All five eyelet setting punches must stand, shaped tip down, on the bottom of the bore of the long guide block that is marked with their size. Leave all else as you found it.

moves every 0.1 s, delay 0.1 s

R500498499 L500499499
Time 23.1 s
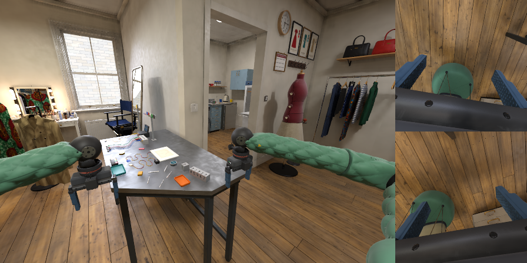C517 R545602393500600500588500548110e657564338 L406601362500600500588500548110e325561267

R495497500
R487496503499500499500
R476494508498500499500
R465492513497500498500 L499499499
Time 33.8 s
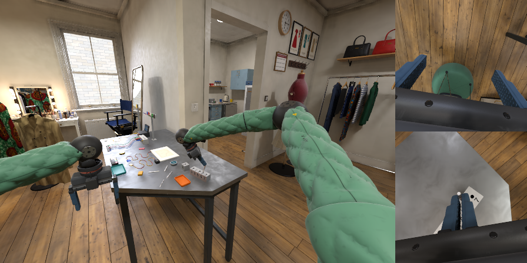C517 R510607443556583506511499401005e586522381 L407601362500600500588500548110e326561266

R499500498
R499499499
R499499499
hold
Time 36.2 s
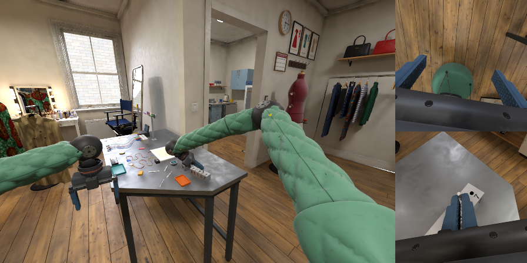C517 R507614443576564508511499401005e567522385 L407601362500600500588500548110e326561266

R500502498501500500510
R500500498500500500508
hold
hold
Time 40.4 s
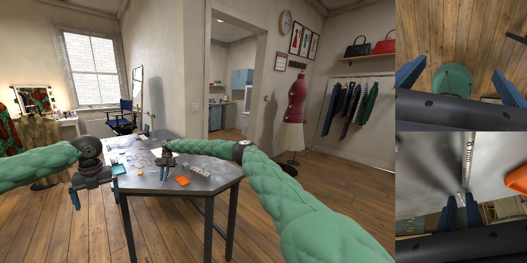C517 R449629434493577436599500489016e553565392 L407601362500600500588500548110e326561266

hold
hold
hold
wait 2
R502493499503501495500
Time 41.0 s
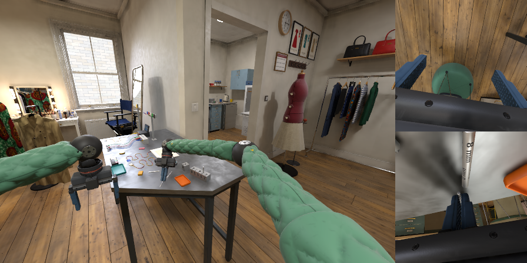C517 R449629434493577436599500489004e553565392 L407601362500600500588500548110e326561266

R504487500506503490500
R509479502509508484500e489476500
R515475504511512479500
R523470509513516476500
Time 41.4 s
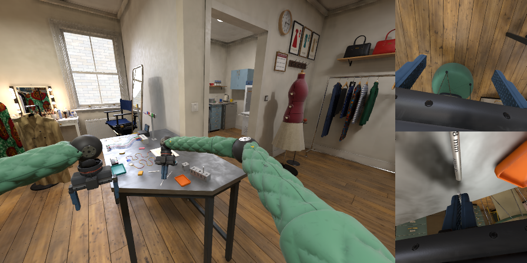C517 R452624435501582443597485481004e553555392 L407601362500600500588500548110e326561266

R530469512514518475500
R539467518515519476500
R545468522516519478500
R549472523518519479500e509472495
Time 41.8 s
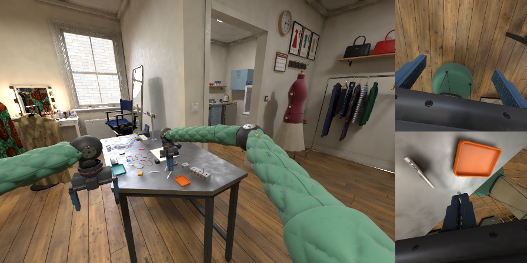C517 R465612441519589458578461452004e559541390 L407601362500600500588500548110e326561266

R550476522519519480500e510474494
R551482521520519481500e511478494
R550487519521520482500
R543494513523520483500
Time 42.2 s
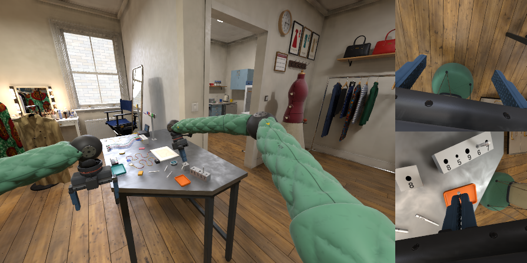C517 R486604451534591475549460422004e568529387 L407601362500600500588500548110e326561266

R533499506523519485500
R523503499523516487500
R516504496522514489500
R509504494519509491500
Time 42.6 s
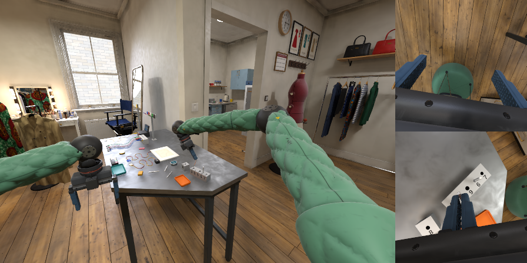C517 R499604453548587493520481404004e574524385 L407601362500600500588500548110e326561266

R505503494514506493500
R502502496508503496500
R501501498504501498500
R500499498
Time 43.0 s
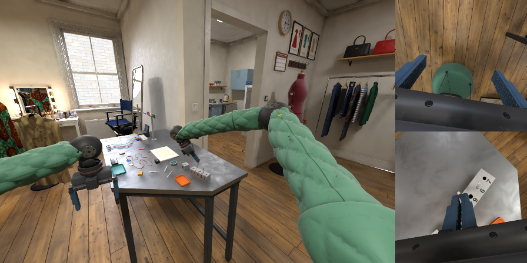C517 R501606452555583503511497401004e574523384 L407601362500600500588500548110e326561266

hold
hold
hold
R499500499
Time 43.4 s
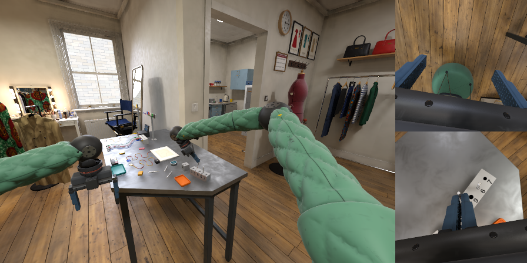C517 R501606451556583505511498401004e574523384 L407601362500600500588500548110e326561266

R498502500501500500500
R498502499
R499501499
R500501498
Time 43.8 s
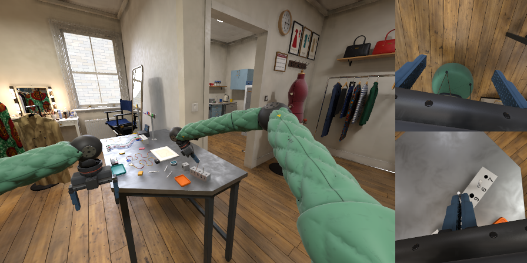C517 R500608452556583505511499401004e574523384 L407601362500600500588500548110e326561266

R499500498
hold
R499499499
R500500499500500499500
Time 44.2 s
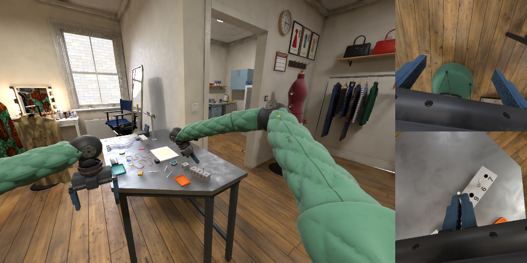C517 R500608452556583505511499401004e573524385 L407601362500600500588500548110e326561266

R500500499501500496500
R498500498501500492500
R495499498502500489500
R494500498502500487500e460502505
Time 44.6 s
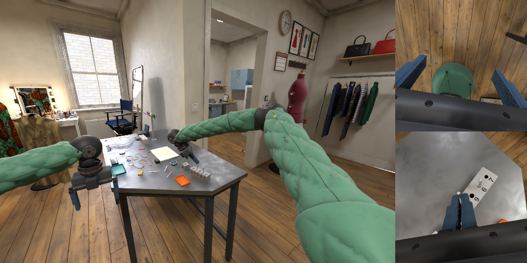C517 R500609452562579506511499401004e570524385 L407601362500600500588500548110e326561266

R493499498502500486500
R494499498502500488500
R496499498501500492500
R499499498500500496500
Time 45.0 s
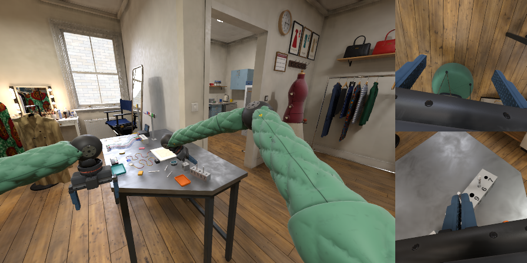C517 R497609451575565508511499401004e557522386 L407601362500600500588500548110e326561266

hold
hold
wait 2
R500499498
hold
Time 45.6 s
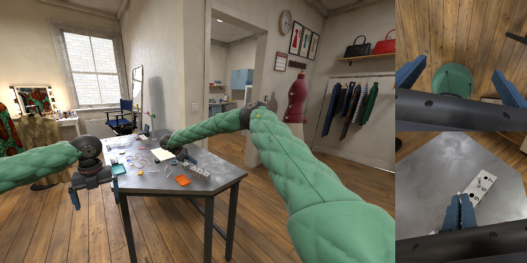C517 R497609451576565508511499401004e556523386 L407601362500600500588500548110e326561266

hold
R500498499
hold
R500499499
R500502499
R500506498
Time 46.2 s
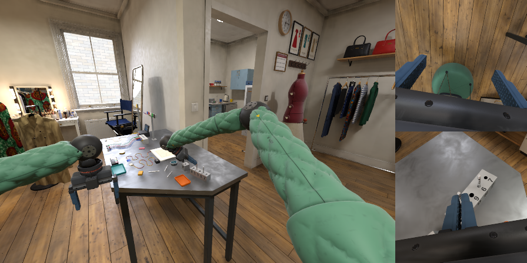C517 R497610451576565507511498401004e556523387 L407601362500600500588500548110e326561266

R500509498
R500510499
R500507499
R500504499501500500510
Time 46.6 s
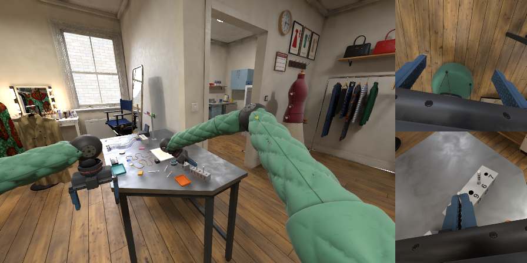C517 R497614451576565507511498401004e555525387 L407601362500600500588500548110e326561266

R500500498501500500509
R500499498
hold
hold
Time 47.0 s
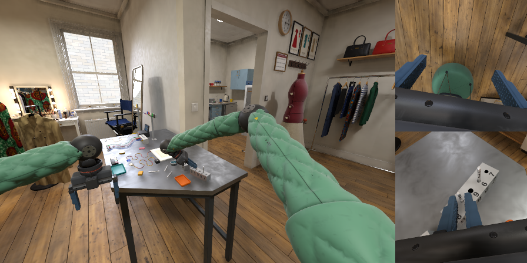C517 R497615451576564508511499401013e555526387 L407601362500600500588500548110e326561266

hold
R497494499496501504500
R493490499492502508500
R487486499488501512500
R481485498484499514500
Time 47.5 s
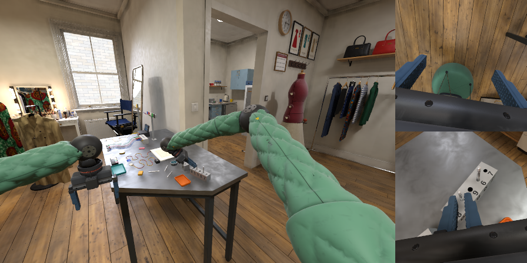C517 R496614451573569503510494401013e557526387 L407601362500600500588500548110e326561266

R476487499480496516500
R475492500478492517500
R474497502476487520500e485521506
R475500502477484521513
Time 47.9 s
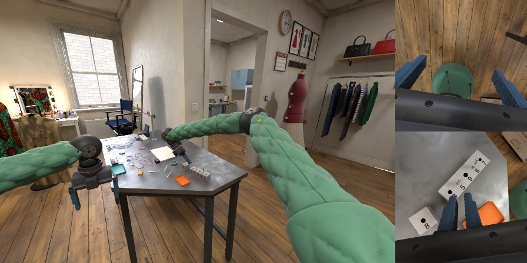C517 R486609452554583484522468408013e557531389 L407601362500600500588500548110e326561266

R474502502477482523500
R475504502478481524500
R475507502481480526500
R475509503482480527500
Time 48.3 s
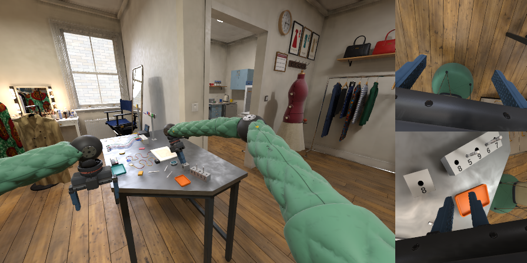C517 R475611453531589468557455431026e555540390 L407601362500600500588500548110e326561266

R476510503484480528500
R477511503486480529500
R478511502489483529500e482532503
R478511503491487527500
